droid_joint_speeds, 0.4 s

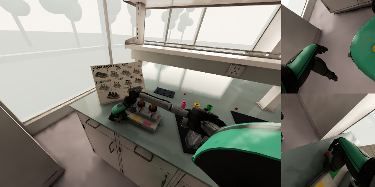R joints 51 46 -50 90 83 -64 -39, 530 -165 858, 0 0 -100, 40 91 0, 13, tips 17 27 106, 18 67 108, 6 43 74, -10 40 66, -21 39 60. L joints -25 9 1 61 3 -1 -4, 131 312 419, -13 16 -98, -99 7 14, 96, tips 15 12 123, 21 -106 124, 4 -106 125, -13 -107 122, -28 -104 102. Torso joints 266. Base. Head -32 28. Camera 123 -48 1340, 70 -47 -54, -53 -85 5

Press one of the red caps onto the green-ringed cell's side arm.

[0.00, 0.00, 0.00, 0.00, 0.00, 0.00, 0.00, 0.94, 0.000, 0.011, 0.001, 0.000, -0.015, 0.002, 0.000, 0.000, 0.000, 0.000, 0.000, 0.000, 0.000, 0.000, 0.000, 0.00, 0.00, 0.00, 0.00, 0.00, 0.00, 0.00, 0.00, 0.000, 0.000, 0.000, 0.000, 0.000, 0.000, 0.000, 0.000, 0.000, 0.000, 0.000, 0.000, 0.000, 0.000, 0.000, 0.000, 0.000, 0.000, 0.000, 0.00, 0.00]
